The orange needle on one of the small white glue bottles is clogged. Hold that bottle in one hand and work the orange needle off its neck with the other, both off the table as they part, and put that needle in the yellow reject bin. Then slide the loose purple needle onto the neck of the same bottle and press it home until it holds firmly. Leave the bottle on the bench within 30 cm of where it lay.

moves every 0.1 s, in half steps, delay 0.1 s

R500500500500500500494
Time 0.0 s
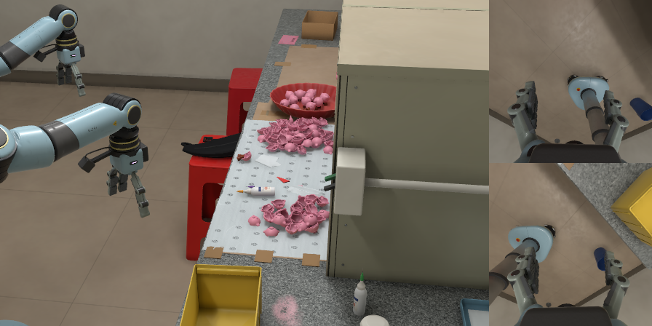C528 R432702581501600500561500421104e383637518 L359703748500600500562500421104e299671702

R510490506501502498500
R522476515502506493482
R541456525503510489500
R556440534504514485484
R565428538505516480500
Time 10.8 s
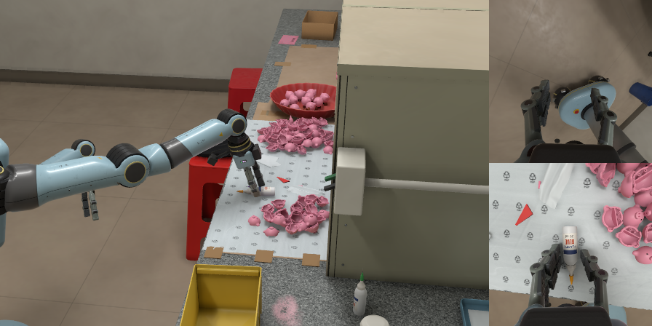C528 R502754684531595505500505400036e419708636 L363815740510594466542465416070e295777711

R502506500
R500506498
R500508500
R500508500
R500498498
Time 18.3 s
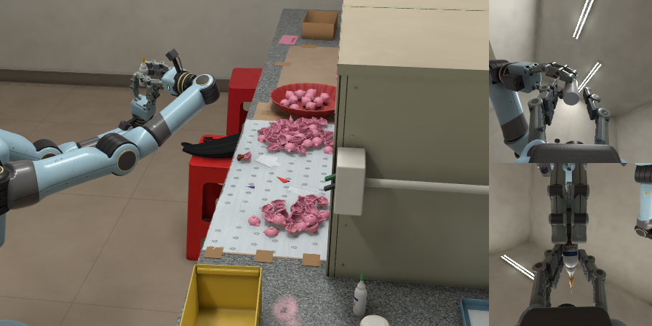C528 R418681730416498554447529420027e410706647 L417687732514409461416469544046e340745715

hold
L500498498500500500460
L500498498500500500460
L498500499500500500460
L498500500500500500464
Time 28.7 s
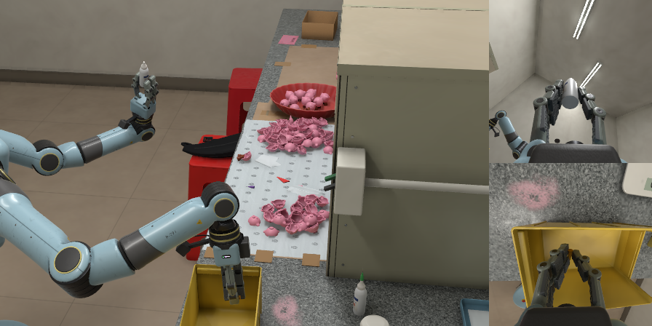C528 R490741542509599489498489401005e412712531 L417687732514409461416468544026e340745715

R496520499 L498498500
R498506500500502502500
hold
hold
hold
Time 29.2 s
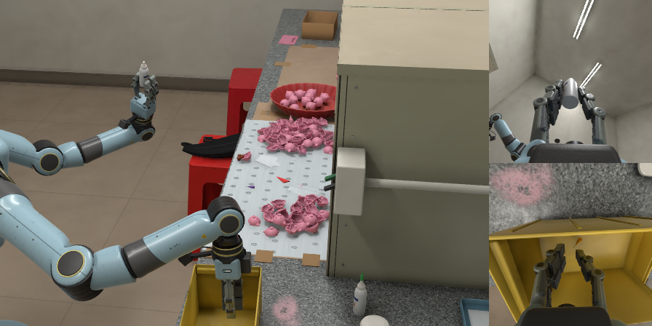C528 R489745542505599491495491401020e412713532 L417687732514409461416468544026e340745715

R502478501499496494500
R507454504495490489500
R510422506491484482500
R515404509488482476500
R519402520491484471500
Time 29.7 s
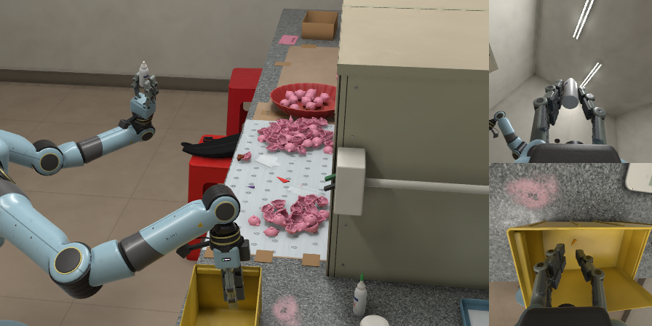C528 R491733542516598487502486401020e411708530 L417687732514409461416468544026e340745715

R524414537497490470500
R527442559505502470500
R525466578513512470500
R521476587520518472500
R517474588523518476500
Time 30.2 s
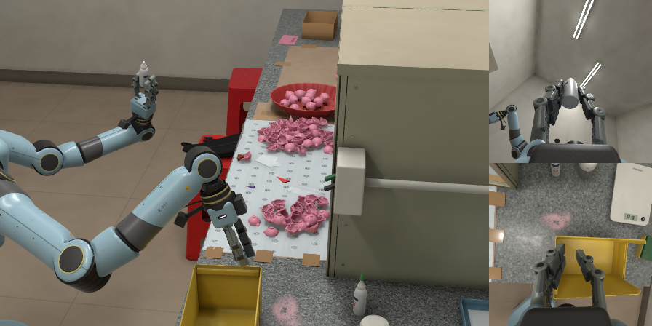C528 R497717556541591489498489401020e415712536 L417687732514409461416468544026e340745715

R520474592525516477500
R523478595528514479500
R528484598531514482500
R533490603530514487500
R534494607527510491500
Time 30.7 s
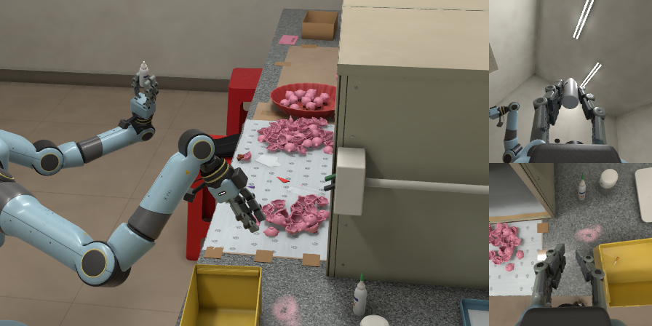C528 R503711581556583503483515403020e424722553 L417687732514409461416468544026e340745715

R529496608524508496500
R522496608523506501500
R520498608519504503500
R516500609517504504500
R512504608516504506500
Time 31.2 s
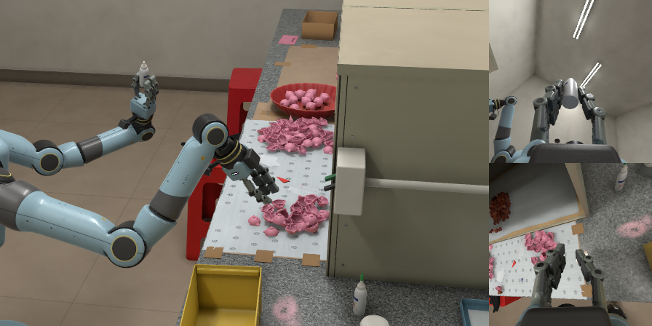C528 R510710610556581516477535409020e430724581 L417687732514409461416468544026e340745715

R504502608512502507500
R497500608508500508500
R489500608504500509500
R485502607502500510500
R485506609500500510500
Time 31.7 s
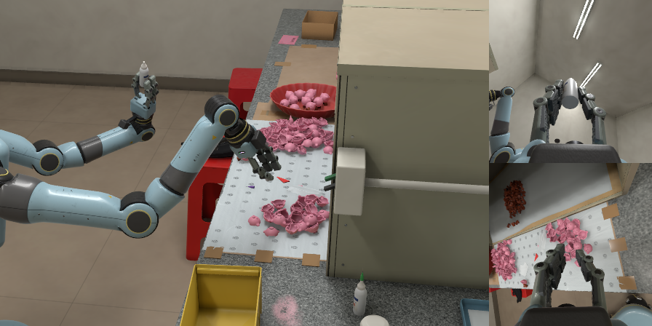C528 R510711639550584522472540413020e430720606 L417687732514409461416468544026e340745715

R487510606498500511500
R487516606499500513500
R488520604497500513500
R484524603495500512500
R477526600492498510500
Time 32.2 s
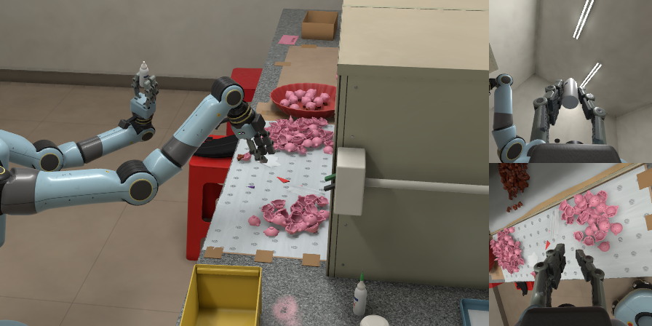C528 R507715667540590520468534412020e425707627 L417687732514409461416468544026e340745715

R466528595490496509500
R458526589487496507500
R459520570486496503500
R467512549490494500500
R481506523
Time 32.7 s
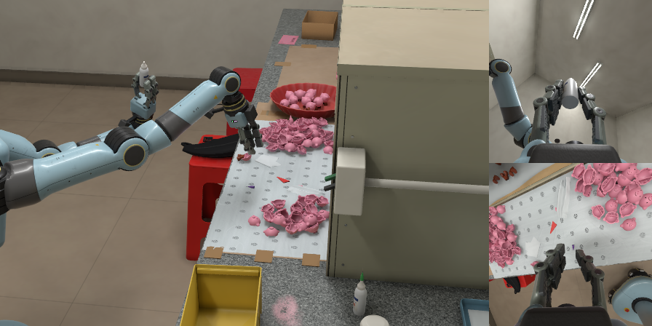C528 R497722689533594511469522408020e417695639 L417687732514409461416468544026e340745715

hold
R500500498500500500500
hold
R500498500
hold
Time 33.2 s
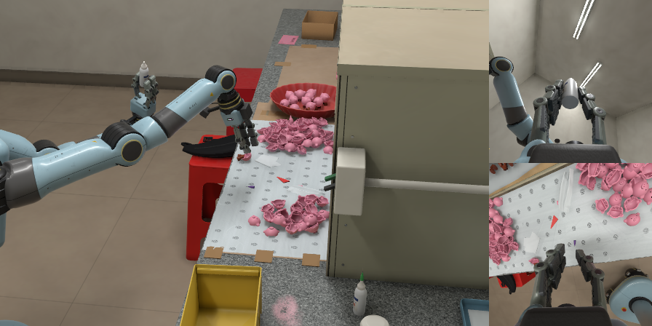C528 R496722691533594510470521407020e417695640 L417687732514409461416468544026e340745715

hold
R500500498
R500510500e502506501 L500510500e500510500
R500526500500500502500e505530503 L500526500e502530500
R500544502e510560506 L502542501e502550500
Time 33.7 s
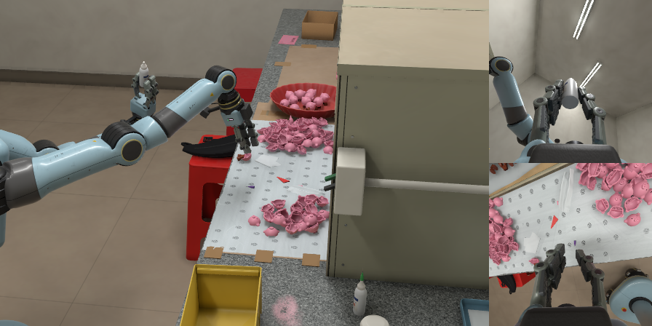C528 R496724691533594510470521407020e417697640 L417689732514409461416468544026e340748715

R502556500498500500500e510580508 L502552501e502560500
R500558500e510584508 L502556500498500500500e501562498
R498548500e508576508 L500548500e501560498
R498538499e510566506 L500540498e502558500
R500540498e510564506 L498538499e502556500
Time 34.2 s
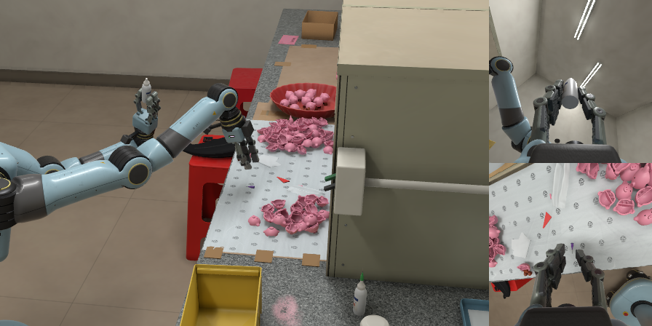C528 R496738692532594510470520407020e420718642 L418703733515409462416468544026e340764714

R500540500e510562506 L498538499e502556500
R500536500e510560506 L500538498e504556499
R498534499e510560508 L498536499e504556499
R498532499e510558506 L498532499502500500500e504554499
R498520499e510550508 L495522497e506552501
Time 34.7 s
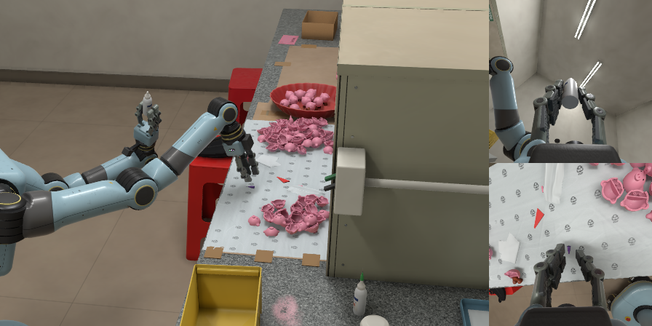C528 R496749692532594510470520407020e422735644 L417713732515409462416468544026e341778714

R498502499502500500500e507528504 L495506497501500498500e506534499
hold
hold
hold
hold
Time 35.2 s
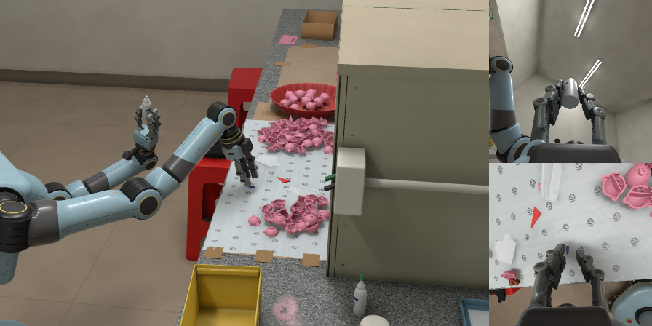C528 R496749691533594511470521407020e423738645 L417714732514409461416469544026e342783714

R500502500500500500496
R502502500498500500500
R504504501
R505506503499500502500
R503506503497500505500
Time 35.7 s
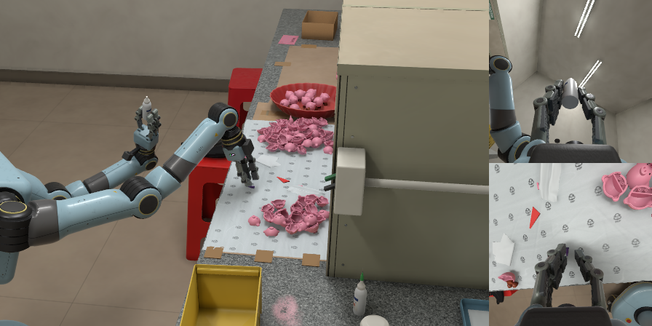C528 R497751692532594510470520407016e424737645 L417715732514409461416469544026e342783714

R505506503
R505506505497500503500
R505506505497500503500
R505506505497500503500
R505506503499500502500
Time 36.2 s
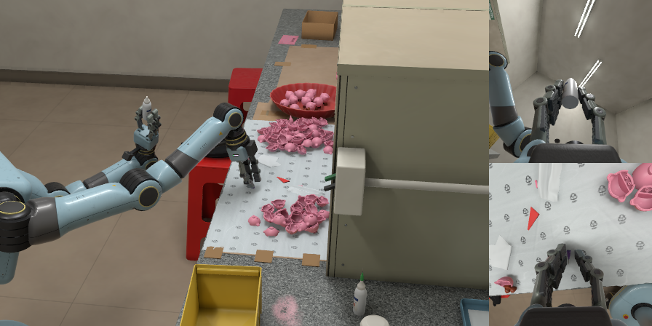C528 R498753693528596507469516406016e424729645 L417715732514409461416469544026e342783714

R507506502499500502500
R507506502499500502500
R505504505499500502500
R503504503499500502500
R500504500
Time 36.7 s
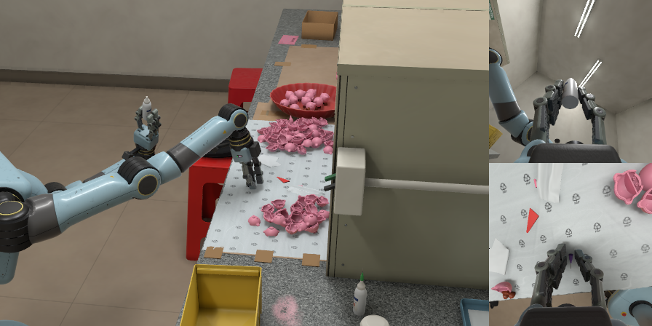C528 R500755694526597504468513406016e424718645 L417715732514409461416469544026e342783714

R500504500
R500508500
R500502500
R500498498
hold
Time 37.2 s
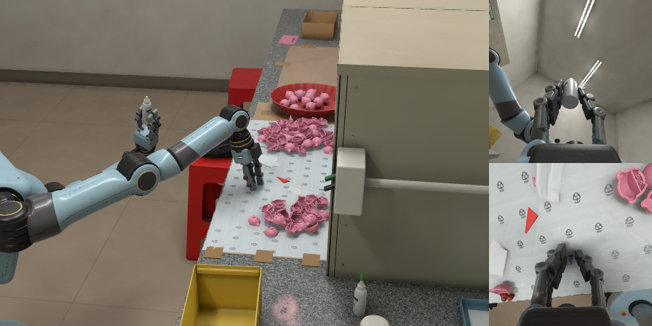C528 R500756694525597504468513406016e424720645 L417715732514409461416469544026e342783714

hold
R498498500
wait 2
R500500500500500500494
R500500500500500500492
hold
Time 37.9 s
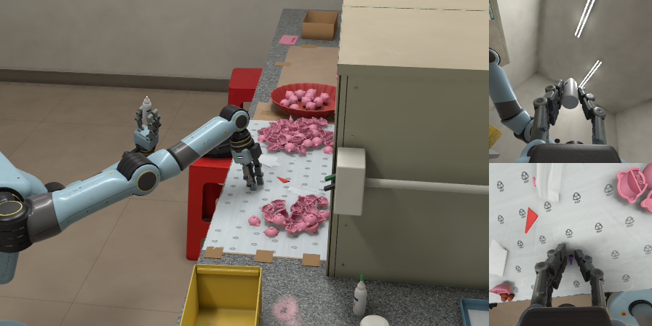C528 R500756694525597504468512406013e424719645 L417715732514409461416469544026e342783714

hold
hold
hold
hold
R497496497
R496492493500500502500
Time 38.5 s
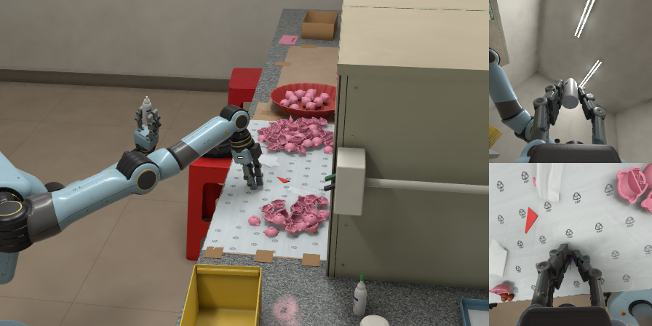C528 R500756694525597504468513406008e424720645 L417715732514409461416469544026e342783714

R494492485498498507500
R490490476497496511500
R484494469497496515500
R483500465497496515500
R485502465497496515500
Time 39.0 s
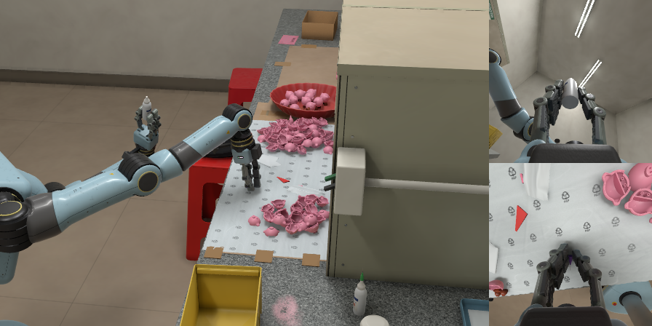C528 R497755688516599503470508405008e426721642 L417715732514409461416469544026e342783714

R486504466497496515500
R488504474497496511500
R490506484498498507510
R494504491
hold
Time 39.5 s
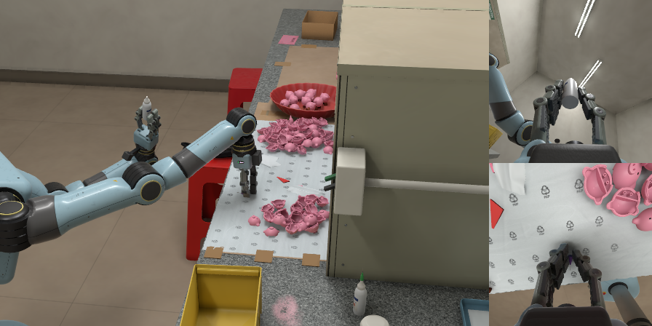C528 R495756682507600502472504404014e427725640 L417715732514409461416469544026e342783714

hold
R498498500500500502500
R490496502499498506500
R481494505498498509500
R479494505498498509500
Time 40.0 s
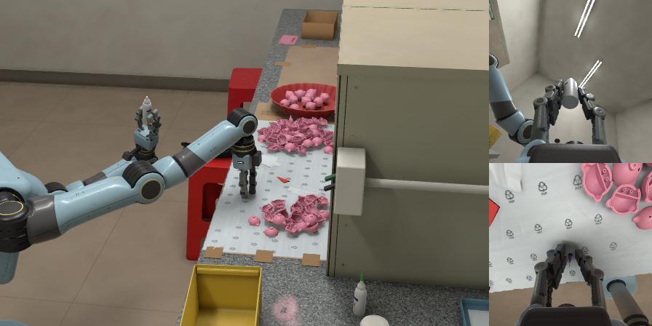C528 R493756683504600501473502404018e427722640 L417715732514409461416469544026e342783714

R483498504498498507500
R488498501499498504500
R494500501
hold
hold
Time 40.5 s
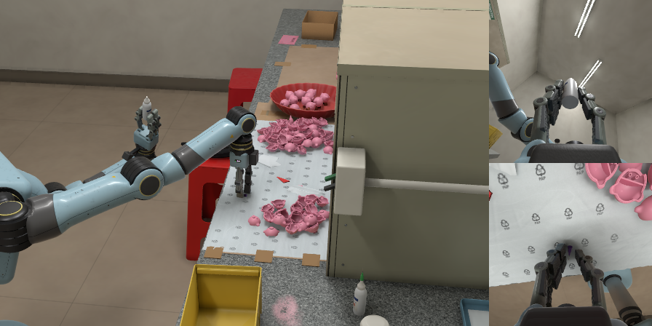C528 R491756683500600500474500404018e427720641 L417715732514409461416469544026e342783714

hold
R498500500
R499504502
R499506502
R498504500500502500500
R498504500
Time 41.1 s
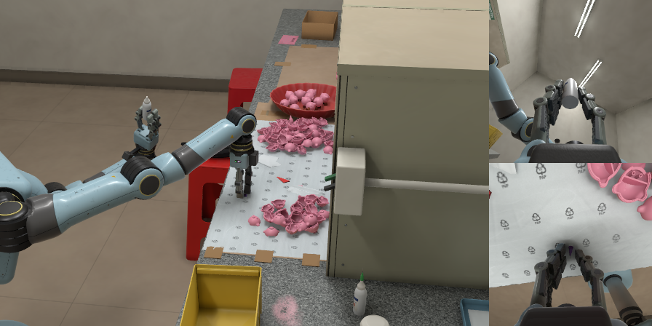C528 R491757684500600500474500404018e427721641 L417715732514409461416469544026e342783714

R500504500
R500506498
R500498498
hold
hold
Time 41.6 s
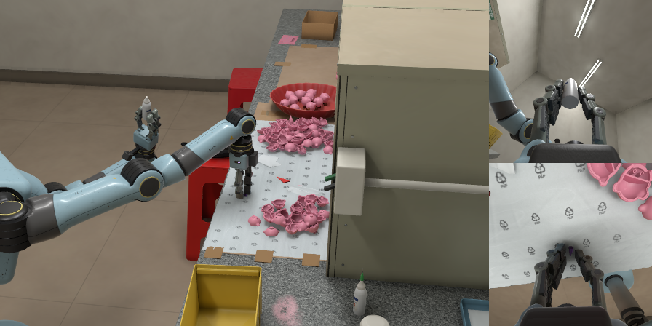C528 R491757684500600500473500404018e427721641 L417715732514409461416469544026e342783714

hold
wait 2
R498500500500500500493
hold
hold
R500498498
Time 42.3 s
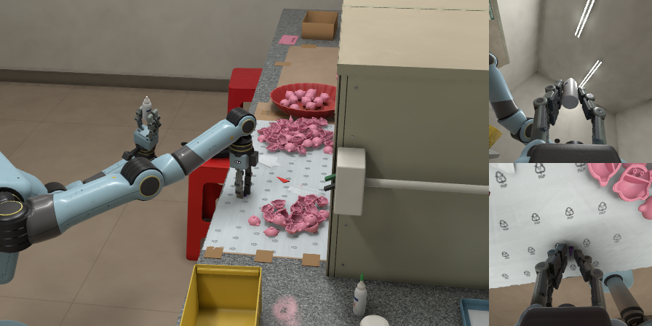C528 R491757684500600500473500404011e427721641 L417715732514409461416469544026e342783714

R500498498500500500489
hold
hold
hold
hold
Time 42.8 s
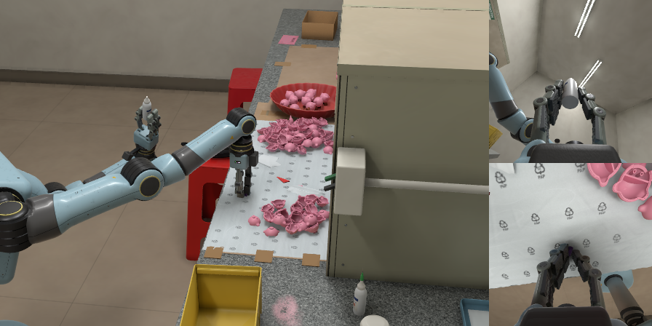C528 R491757684500600500473500404006e427721641 L417715732514409461416469544026e342783714

hold
R500484500501500498500 L503500520497506497500
R503470503506500492500 L505502536495510495500
R513468511512500483500 L501500529495506495500
R520476516516500473500 L500498510
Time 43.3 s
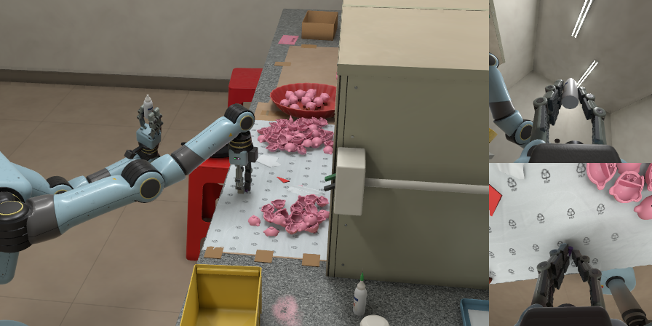C528 R492752685507600505473506404006e427726641 L418716737510408463417472548026e344778718

R518478516521500468500
R512478514523500468500
R504476507521500468500
R495474503522500470500
R480470503524498473500
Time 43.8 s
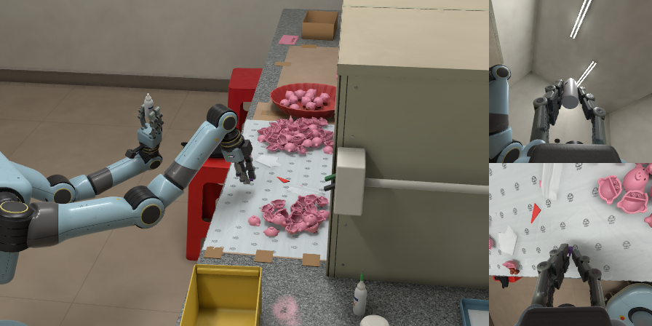C528 R494746688535591524479532408006e425746640 L418715737510407464417472548026e344778718

R470470505528494479500
R465470517530488489500
R464470529531484501500
R461470534531480511500
R459468535529478516500
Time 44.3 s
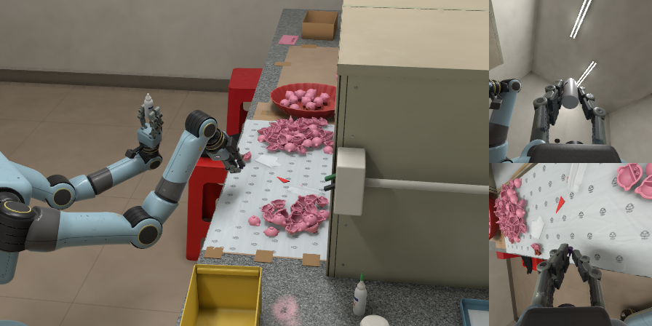C528 R485738693537578550491557418006e424756636 L418715737510407464417472548026e344778718

R458466529527478518500
R455462525526478521500
R452462522524478523500
R449462521523478525500
R449462521521478528500
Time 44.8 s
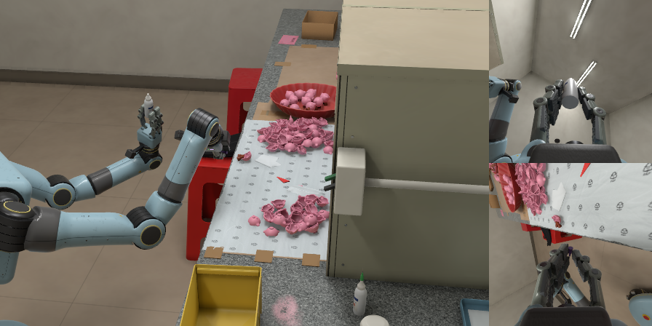C528 R473729700511569571493572431006e427753632 L418715737510407464417472548026e344778718

R452462522519478528500
R452464522517478529500
R454468524516480531500
R457470525514480532500
R457472525510480533500
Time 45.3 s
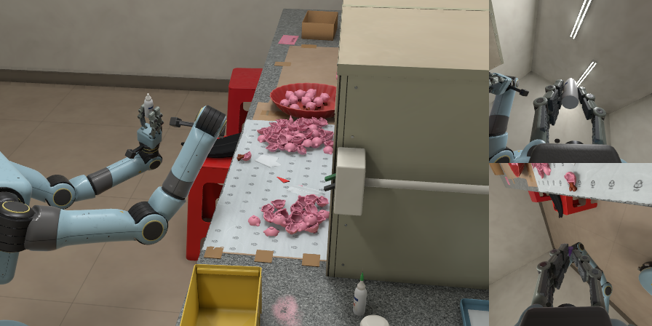C528 R461720706479557580486579440006e429748632 L418715737510407464417472548026e344778718

R459472525508482533500
R460470522508482533500
R461468518506482534500
R462464513504482534500
R462462511504482534500
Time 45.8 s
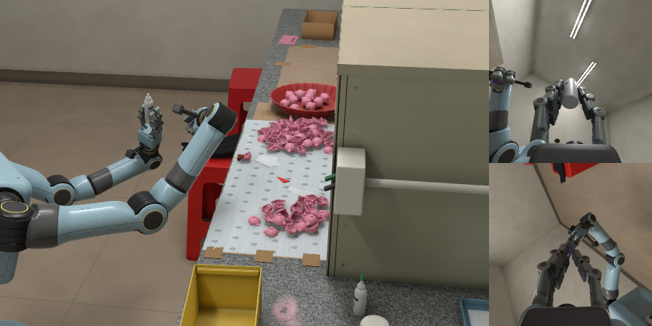C528 R451713711451542576472575440006e429742636 L418715737510407464417472548026e344778718

R462462513504482534500
R463464515504482534500
R461462516504482534500
R461464516504484534500
R459464516506482532500
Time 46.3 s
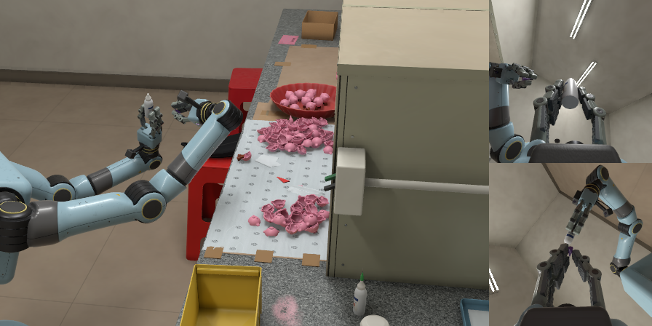C528 R440703715429520567460566437006e427737640 L418715737510407464417472548026e344778718

R459464518506482532500
R458464521506482534500
R458466521506482534500
R459466518506482534500
R463466517504482534500
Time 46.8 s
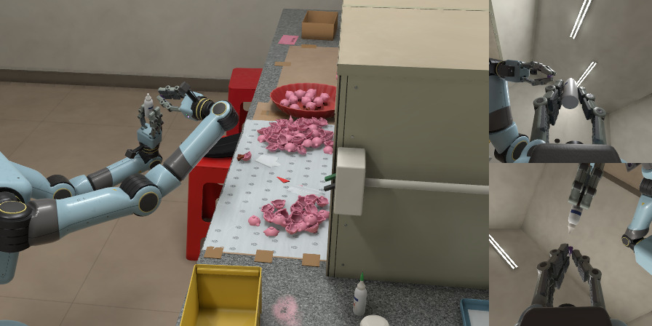C528 R430694721416493554452556433006e422736646 L418715737510407464417472548026e344778718

R465466515502482533500
R470466513502482533500
R472470513502482533500
R477486516501482531500
R480504519502486524500
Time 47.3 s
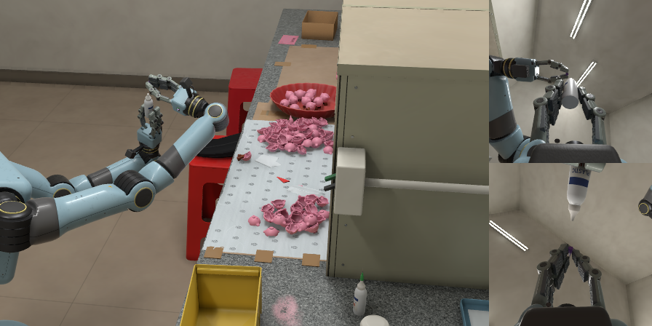C528 R422687725414467539450543425006e417737652 L418715737510407464417472548026e344778718

R488518517501492514500
R493522512
R495514505
hold
R500500500
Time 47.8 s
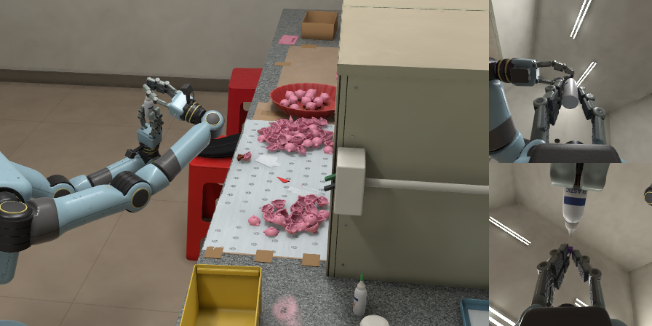C528 R420691728415462536450540423006e415739654 L418715737510407464417472548026e344778718

R500500500500500500500
hold
hold
R498504500501500498500
R499512504
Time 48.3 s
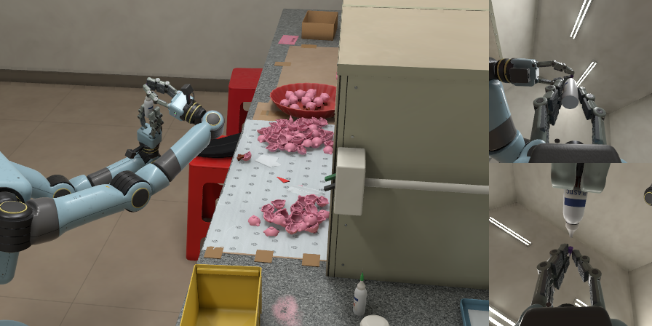C528 R420691728415462536450540423006e415738654 L418715737510407464417472548026e344778718

R499516506501502496500
R498516507503502495500
R497512505
R499510504
R499508502
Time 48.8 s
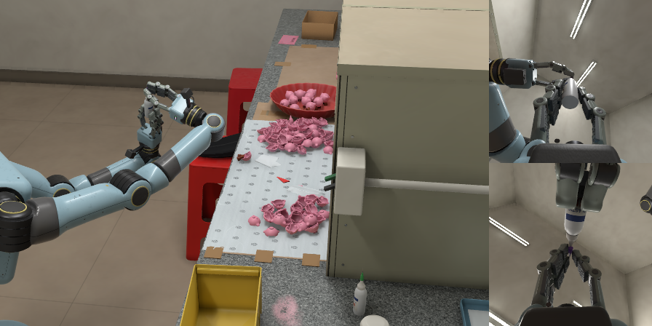C528 R420695730414463536450543424006e415737654 L418715737510407464417472548026e344778718

R499506502500500498500
R499506502
R499510502
R497514505
R498516507
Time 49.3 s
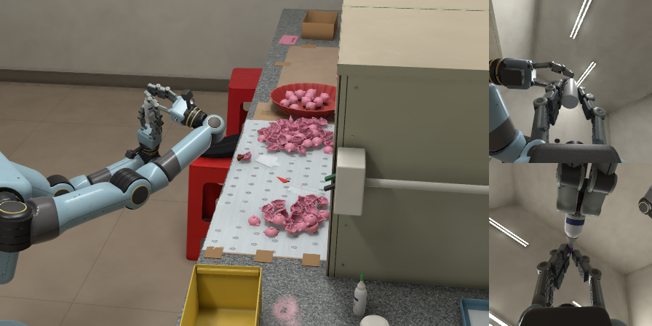C528 R420697730414463536450543425006e415737655 L418716738510407464417472548026e344778718

R498516507 L499490496
R498516507498502499500
hold
hold
hold
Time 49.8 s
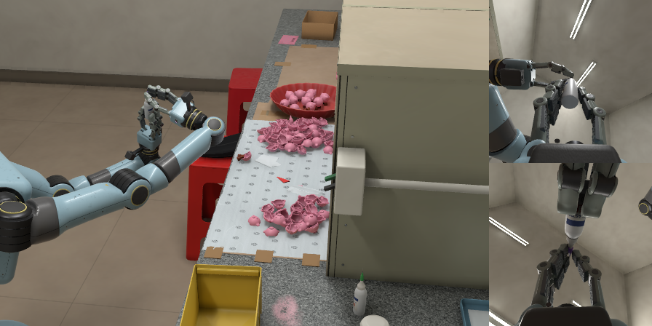C528 R420698731414463536450543425006e415737655 L417717738510407464417473548026e343779718

R498504500
R500496498
R499492496
R499490496
R499492496
R500492498
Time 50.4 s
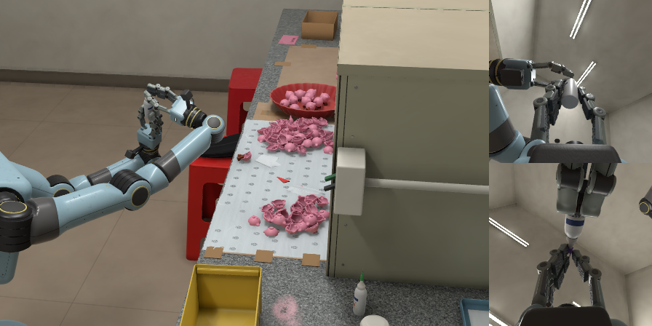C528 R420696730414464536450543425006e415738654 L418715737510407464417473548026e344778718

R500494498
hold
hold
hold
R498498499500500500536
R498500500
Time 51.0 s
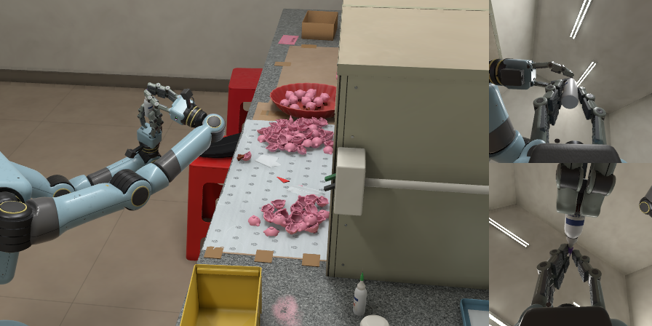C528 R420696730414464537450543425006e415738654 L418715737510407464417472548026e344778718

R497506503495500495500
R496514507487502491500
R497524511480506484500
R496534515474508478500
R496536515472508476500
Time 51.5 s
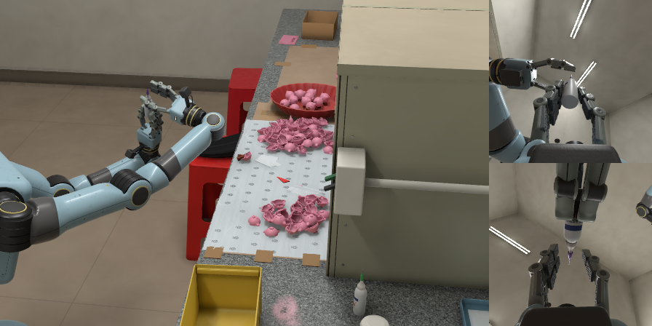C528 R420700732413476542451538421042e415737654 L418715737510407464417472548026e344778718

R494532516472508476500
R495528514477508481500
R496520509484504485500
R499512504492502492500
hold
